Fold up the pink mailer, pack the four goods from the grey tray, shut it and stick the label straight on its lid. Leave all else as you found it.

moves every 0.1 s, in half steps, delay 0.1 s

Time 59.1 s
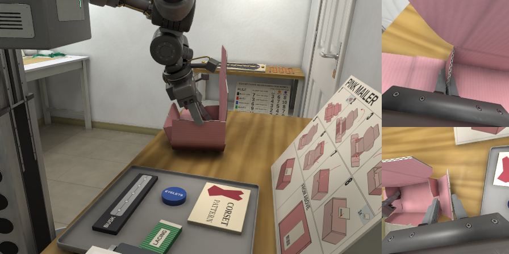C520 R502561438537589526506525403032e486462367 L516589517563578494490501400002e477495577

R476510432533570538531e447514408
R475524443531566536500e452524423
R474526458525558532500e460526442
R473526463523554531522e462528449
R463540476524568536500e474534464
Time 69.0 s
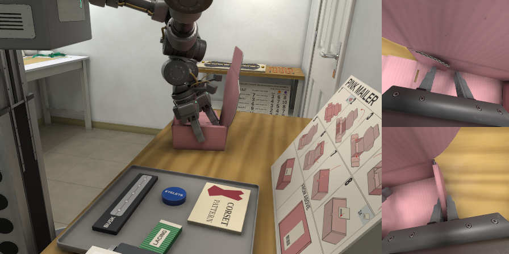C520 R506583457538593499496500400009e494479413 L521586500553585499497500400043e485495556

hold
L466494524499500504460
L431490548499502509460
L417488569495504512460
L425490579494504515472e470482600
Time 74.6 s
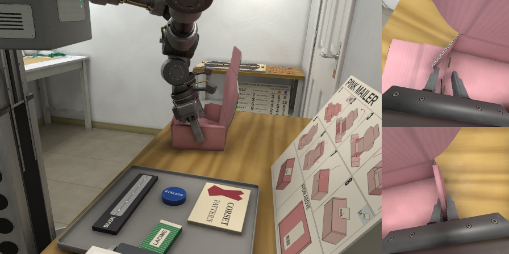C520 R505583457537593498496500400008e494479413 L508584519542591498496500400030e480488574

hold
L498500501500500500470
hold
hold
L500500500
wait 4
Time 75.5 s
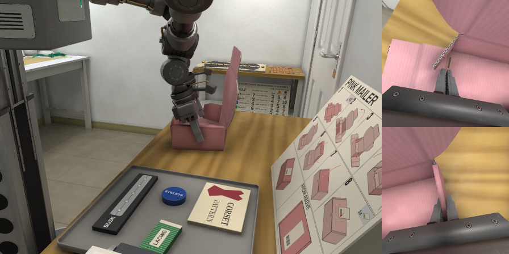C520 R505583457537593498496500400008e494479413 L508584519542591498496500400002e480488574

L500504500
L502514499
L502524499
L501532502
R502504499500498500509 L499532503
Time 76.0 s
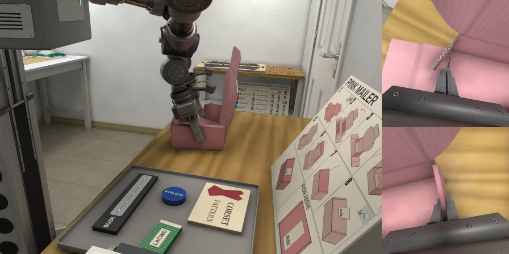C520 R505583457537593498496500400009e494479413 L509585518541591499496500400001e480489573

R502512499500500500500
R504520499 L494522502499502496500
R502528499
R503530497
L495522504
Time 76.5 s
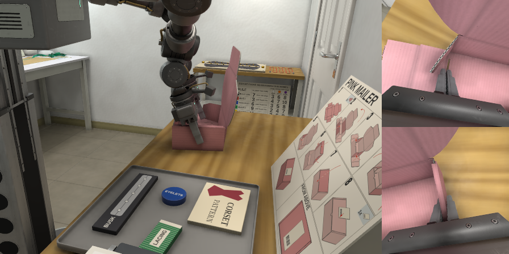C520 R505585457538592499497500400009e494481413 L509587518542591499496500400002e480490573

R501514497
hold
hold
R502514499
R502518499e498522492
R502522499e496534487
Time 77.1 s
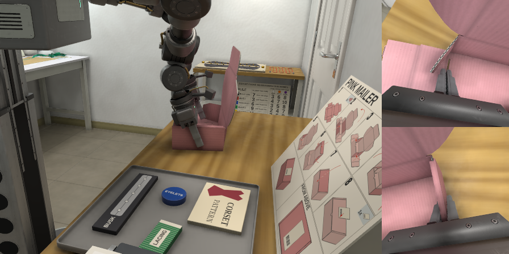C520 R505587457538592499497500400009e493483413 L509587518542591499497500400001e480490573

R501524497e496532487
Re498522492
hold
hold
R504518499
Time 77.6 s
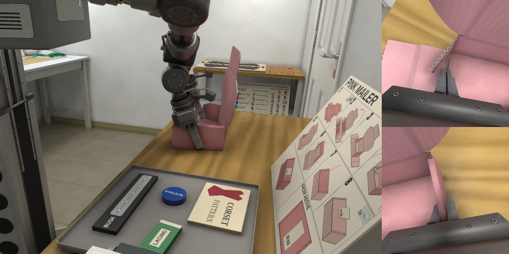C520 R505589457536593499497500400009e493486411 L509587518542591499497500400001e480490573

hold
R504522499
R504526499
R504532499
R506536498
R506538498
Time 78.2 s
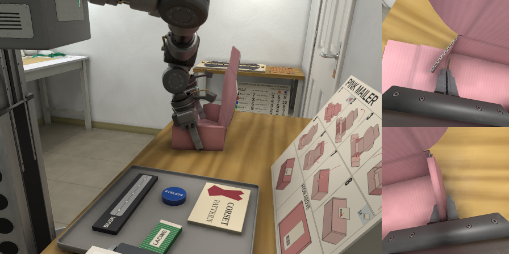C520 R504589457535594499497500400009e493486410 L509587518542591499497500400001e480490573

hold
hold
hold
R508538498
R508540498
hold
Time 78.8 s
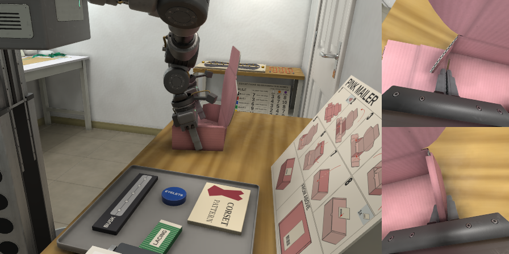C520 R504590457533594499497500400009e493487410 L509587518542591499497500400001e480491573

hold
R510540497
R510542497
hold
hold
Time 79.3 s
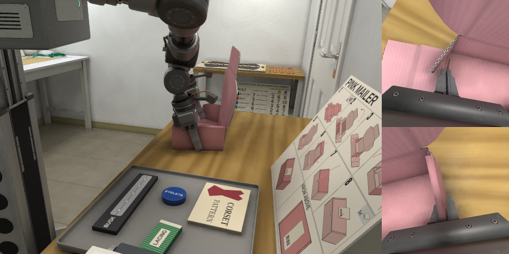C520 R504590457532595499497500400009e493487410 L509586518542591499497500400001e480491573

hold
hold
hold
hold
hold
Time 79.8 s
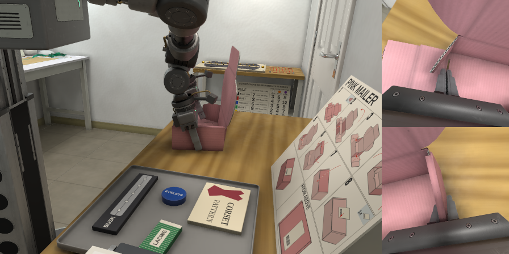C520 R504590457532595499497500400009e493487410 L509586518542591499497500400001e480491573

R510528497500500487504 L496510501500500500510
R510518497 L496498501
R510516497 L487486500
L479476500497500499540
R510516497498502488500 L478476509497500499540
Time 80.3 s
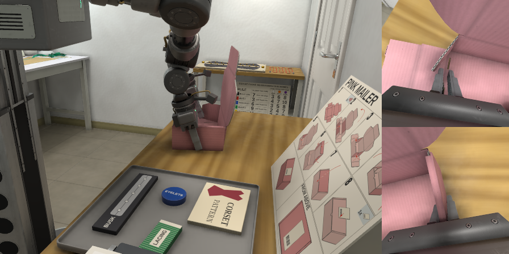C520 R504590457533594499497500400009e493487409 L507585519542591499497500400018e480490573

L485484520
L497494524
L506502519
L528506508
L547508495500500500494
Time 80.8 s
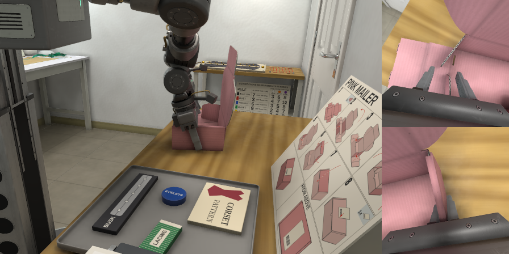C520 R504590457533594499497500400009e493487410 L505582523543590498497499400051e478487579

L556508479
L552510466500500500492
L527508453501500497500e521506449
L500504443501500496500e522506444
L490504442499500492500e518510446
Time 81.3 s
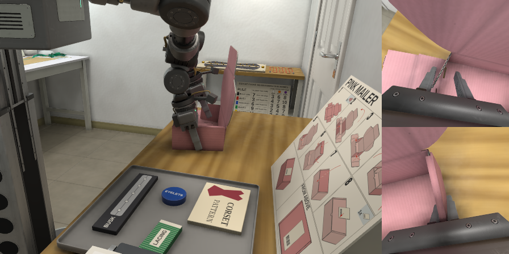C520 R504590457533594499497500400009e493487410 L515583516543590499497500400044e481488572

L495508447500500487500
L510512448499500485500
L523512448499500485500
L534510457
L540508468
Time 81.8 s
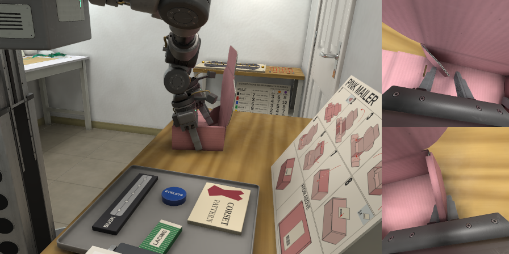C520 R504590457533594499497500400009e493487410 L516585503553585498497500400044e485492559

L532504483
hold
L506502500
L501502504
L478498524501500502500
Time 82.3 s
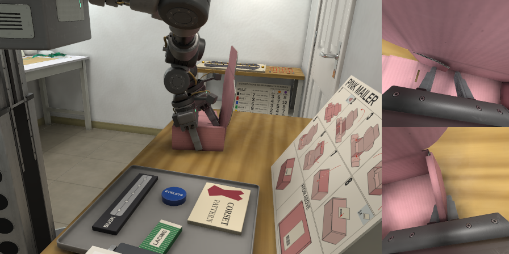C520 R504590456533594498495500400009e493487410 L520585499553585498497500400044e485493555

L457494548501500508500
L463492567501500515500
L483494577499500517500
L489500569501500515500e484476566
L480506555501500510482
